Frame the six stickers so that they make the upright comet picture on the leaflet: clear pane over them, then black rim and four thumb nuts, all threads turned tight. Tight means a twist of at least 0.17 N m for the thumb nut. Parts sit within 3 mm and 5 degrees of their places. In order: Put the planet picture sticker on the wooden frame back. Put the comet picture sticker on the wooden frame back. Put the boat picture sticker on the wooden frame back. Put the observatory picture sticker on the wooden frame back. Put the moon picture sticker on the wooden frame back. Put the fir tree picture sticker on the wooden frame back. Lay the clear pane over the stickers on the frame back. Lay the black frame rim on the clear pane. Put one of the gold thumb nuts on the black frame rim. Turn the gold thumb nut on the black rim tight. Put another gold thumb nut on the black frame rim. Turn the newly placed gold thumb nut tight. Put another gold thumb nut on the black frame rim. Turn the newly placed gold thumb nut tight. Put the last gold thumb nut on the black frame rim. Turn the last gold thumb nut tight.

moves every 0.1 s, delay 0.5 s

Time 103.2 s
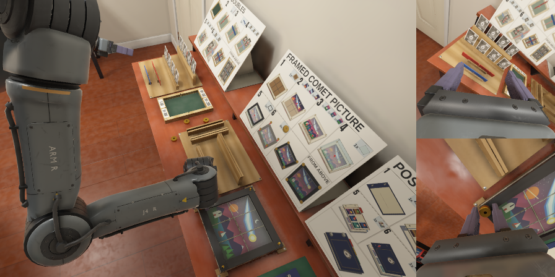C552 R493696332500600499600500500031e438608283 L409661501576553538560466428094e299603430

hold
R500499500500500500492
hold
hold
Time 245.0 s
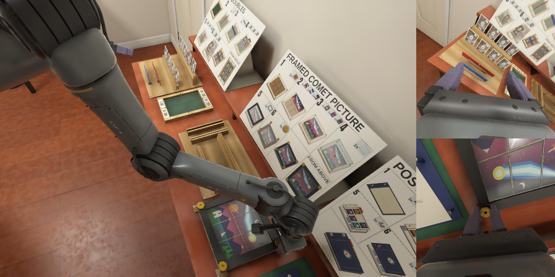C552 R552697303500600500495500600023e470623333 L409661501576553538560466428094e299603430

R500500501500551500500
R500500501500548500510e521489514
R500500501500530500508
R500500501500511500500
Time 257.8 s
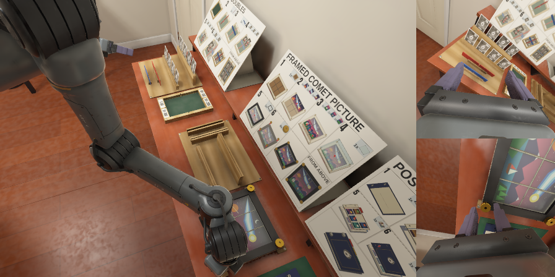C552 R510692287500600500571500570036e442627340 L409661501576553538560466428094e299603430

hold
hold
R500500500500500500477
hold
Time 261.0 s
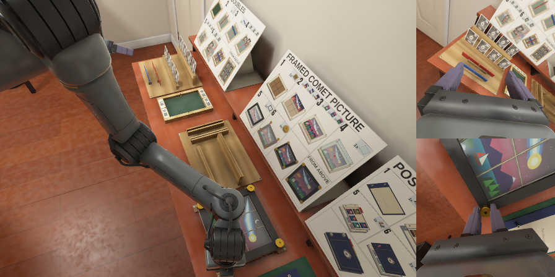C552 R510697287500600500600500509023e452626345 L409661501576553538560466428094e299603430

hold
hold
R500499500
R500496500500496500500
R500493500500492500500
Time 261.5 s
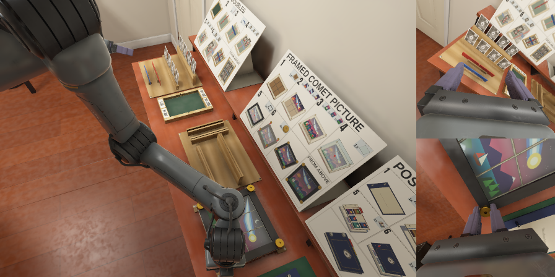C552 R510697287500600500600500508027e452626345 L409661501576553538560466428094e299603430

R499495500500494500500e489501494
Re487501498
Re485500499
Re486500501
Re488500502
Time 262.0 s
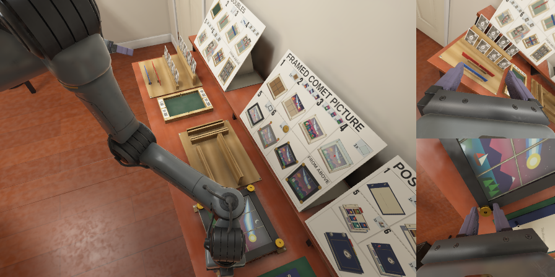C552 R510696287500600500599500512034e450627343 L409661501576553538560466428094e299603430

Re490500502
Re491499502
hold
Re495500501
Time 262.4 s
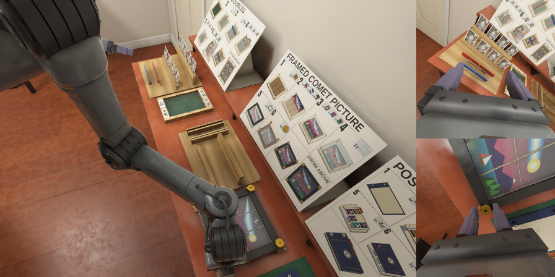C552 R510695287500600500599500516034e444627342 L409661501576553538560466428094e299603430

hold
Re495500499
hold
Re498500498
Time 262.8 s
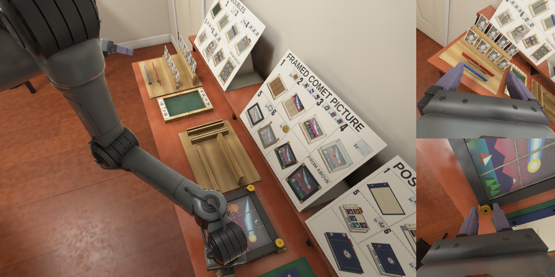C552 R509695287500600500599500516034e440626342 L409661501576553538560466428094e299603430

hold
Re501500495
Re503500492
hold
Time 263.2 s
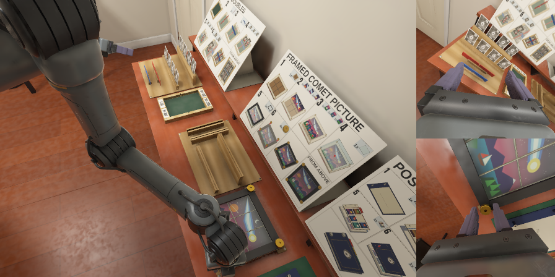C552 R510695288500600500599500516034e438627342 L409661501576553538560466428094e299603430

Re505501492
Re506501489
Re505500488
Re505499487
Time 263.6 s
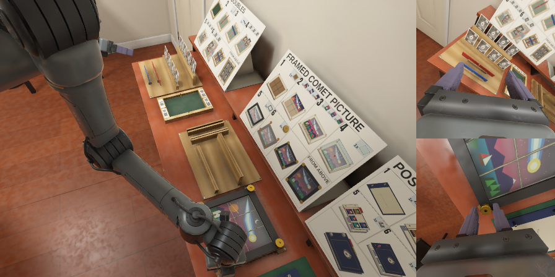C552 R510695288500600500599500516034e438627340 L409661501576553538560466428094e299603430

R499498503501496500500e505499490
R497493510501484500500e505500503
R493490520501474500500e503501515
R489493532500468500500e492499522
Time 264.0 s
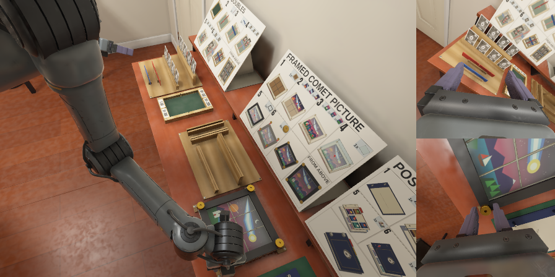C552 R510695288500600499599500516034e439627334 L409661501576553538560466428094e299603430

R486496540500466501500e482498519
R483499545500465501500e476497511
R484500545500465500500e472496495
R484501545500465500500e471495480
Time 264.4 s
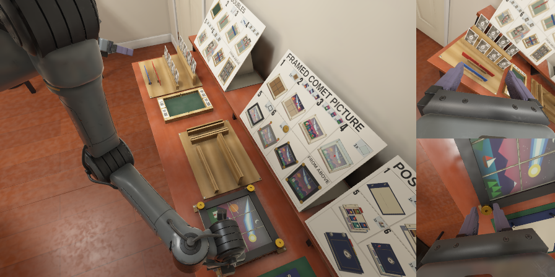C552 R509693290500600500595500532034e440627335 L409662501576553538560466428094e299603430

R484501545501466500500e471492473
R485502542501469501500e474491474
R487503536501473501500e480492479
R491502524501481500500e488494484
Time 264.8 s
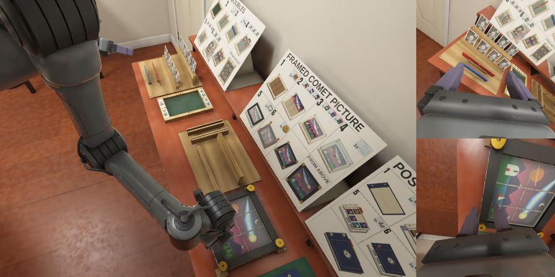C552 R502691309500600500566500575034e429626338 L409661501576553538560466428094e299603430

R495502513501489500500e494497488
R498501506501495500500
hold
R500500500500500500500
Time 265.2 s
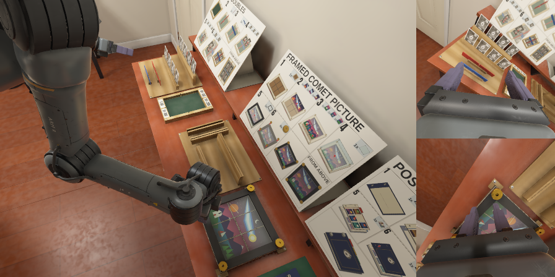C552 R495691327500600499522501597034e418622327 L409661501576553538560466428094e299603430

hold
hold
R500506500
R500512500
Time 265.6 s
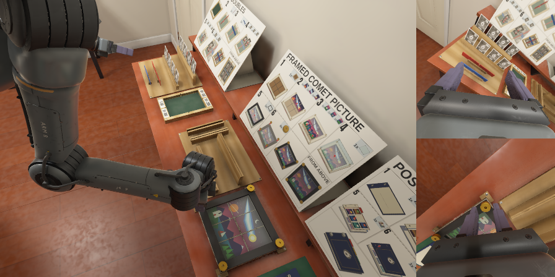C552 R493692332500600500507500600034e416621324 L409661501576553538560466428094e299603430

R499512498
R499509499
R500505500
R500502500
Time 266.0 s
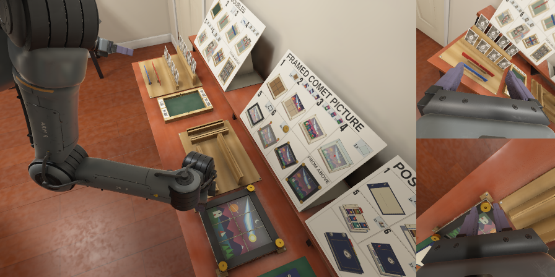C552 R493692333500600500507500600034e416620321 L409661501576553538560466428094e299603430

hold
R500500500500500500479
hold
hold
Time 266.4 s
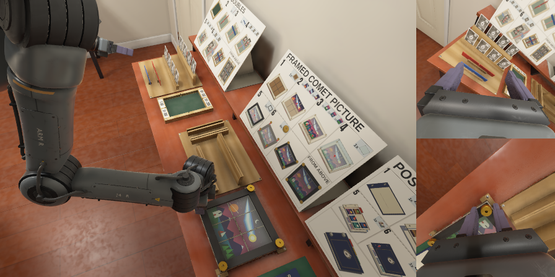C552 R493697332500600500507500600034e416619313 L409661501576553538560466428094e299603430

hold
hold
hold
hold
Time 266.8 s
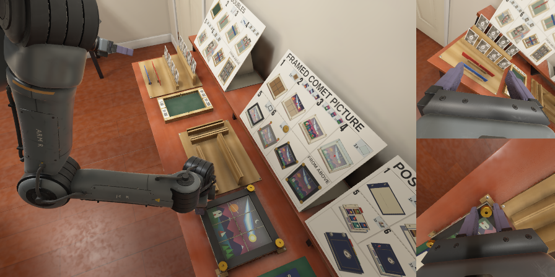C552 R493697332500600500507500600034e416619313 L409661501576553538560466428094e299603430

hold
R500500500500508500500
R500500500500515500500
R500500500500518500500
R500500500500519500500
R500500500500519500500
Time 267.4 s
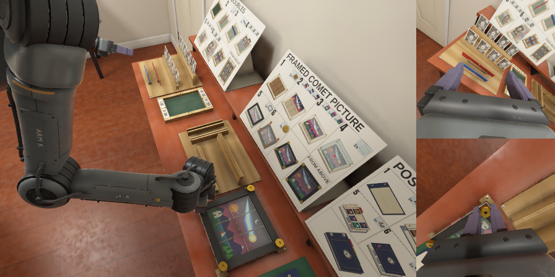C552 R493697332500600500507500600024e416619313 L409661501576553538560466428094e299603430

R500500500500518499500
R500500500500518499500e496499502
R500500500500518500500e500500501
R500500500500518500500e501500501
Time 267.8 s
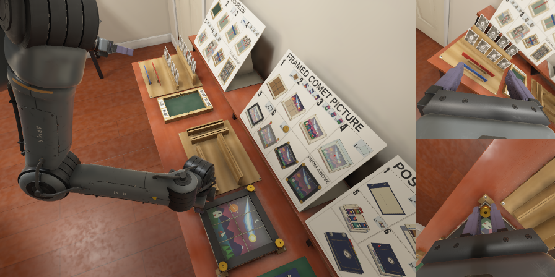C552 R493697332499600500532500595024e414619319 L409661501576553538560466428094e299603430

R500500499500518500500e500500501
R500500499500511500500
R500500499500504500500
hold
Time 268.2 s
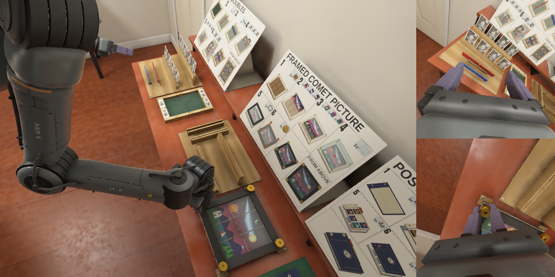C552 R493697332500600500554500584023e412619321 L409661501576553538560466428094e299603430

hold
R500500500500501500511
hold
hold
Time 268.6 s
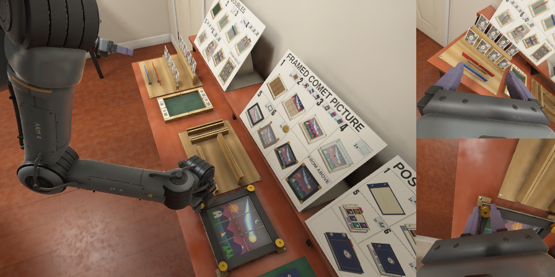C552 R493697332500600500569500573023e412619321 L409661501576553538560466428094e299603430

hold
hold
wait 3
Re502500495
Re506500487
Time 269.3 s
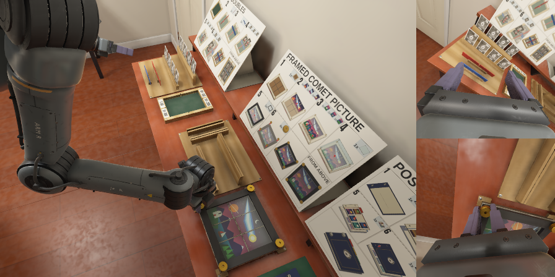C552 R493697332500600500569500572034e412619321 L409661501576553538560466428094e299603430

Re508499482
Re509498480
R499498500e508499485
R500492500e504502503
R500484500500498499526e497503515
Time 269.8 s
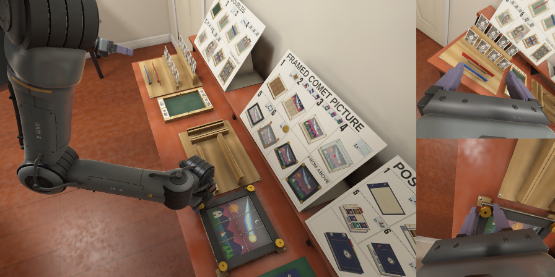C552 R493697332500600500569500572034e414619319 L409661501576553538560466428094e299603430

R498474500500493496500e490500511
R497468498500486491500e481490490
R497466496500479487500e470472457
R495466497501475484500e465455439
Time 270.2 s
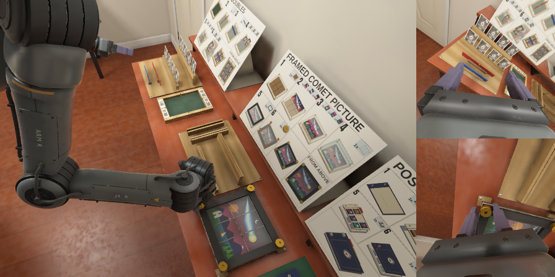C552 R493697332500600500569500572034e416618313 L409661501576553538560466428094e299603430

R494466498502473483500e464447446
R495468499501475484500e467452465
R497476500501482487500e476465482
R499485500501489492500
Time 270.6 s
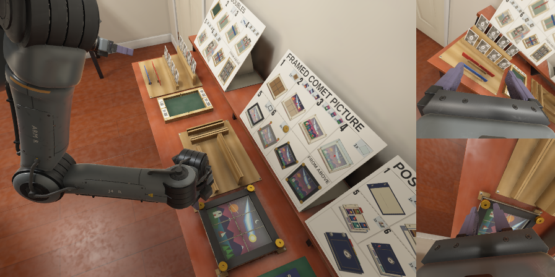C552 R493684332510599501557493582035e408613308 L409661501576553538560466428094e299603430

R500493500500495496500
hold
hold
hold
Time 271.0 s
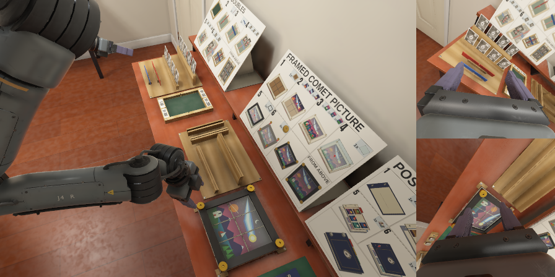C552 R490670331531595510520483596060e395594291 L409661501576553538560466428094e299603430

hold
hold
hold
hold
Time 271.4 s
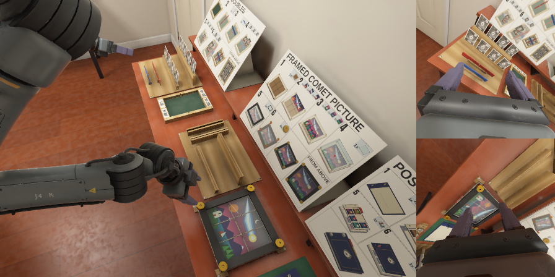C552 R490667331535593513513482598060e393592291 L409661501576553538560466428094e299603430

hold
hold
hold
hold
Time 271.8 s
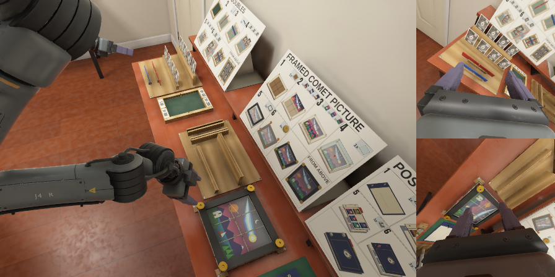C552 R490667331535593513513482598060e393592291 L409661501576553538560466428094e299603430

hold
hold
hold
hold
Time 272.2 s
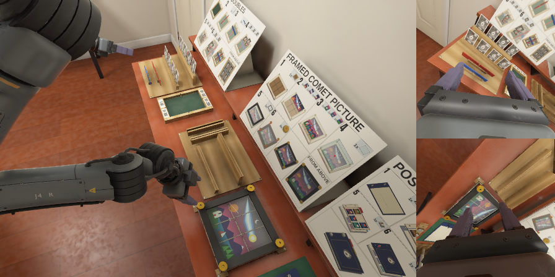C552 R490667331535593513513482597060e393592291 L409661501576553538560466428094e299603430

done
